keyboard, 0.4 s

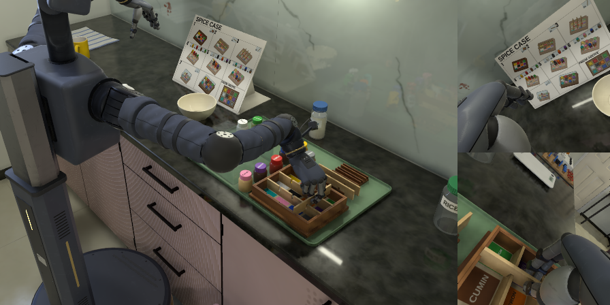R 241 899 1073, 4 100 -7, 63 -8 -77, 0, tips 15 40 124, 24 55 126, 7 55 125, -11 42 56, -22 42 51. L -302 626 1673, 0 100 0, -64 0 -77, 96, tips 15 12 123, 21 -106 124, 4 -106 125, -13 -107 122, -28 -104 102. Base. Camera 960, 0 57 82, 100 0 0

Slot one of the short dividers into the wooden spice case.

R> f8
